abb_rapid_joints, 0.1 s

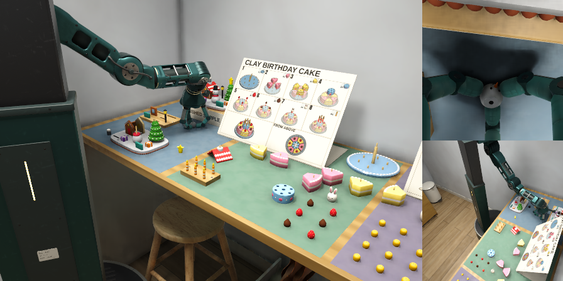R joints 75 44 45 40 -83 95, 280 -496 0, 0 0 -100, -99 -11 0, 22, tips 0 -21 136, 16 9 136, -16 9 136. Torso joints 644. Base. Camera -928 -189 498, 87 -27 -41, -30 -95 0
MoveAbsJ [75.5,43.5,44.5,39.7,-83.4,95.0], vmax, fine, tool0;
g_MoveTo 21.5;
Set_thumb [0.0,-20.9,135.7];
Set_index [15.7,9.1,136.2];
Set_middle [-15.7,9.1,136.3];
Set_torso [643.9];
Set_base [0.0,0.0,0.0];

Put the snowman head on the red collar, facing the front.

MoveAbsJ [75.5,43.5,44.7,39.7,-83.5,95.1], vmax, fine, tool0;
g_MoveTo 6.5;
Set_thumb [0.0,-20.3,135.4];
Set_index [12.3,6.4,134.4];
Set_middle [-12.3,6.4,134.6];
Set_base [0.2,0.0,0.0];
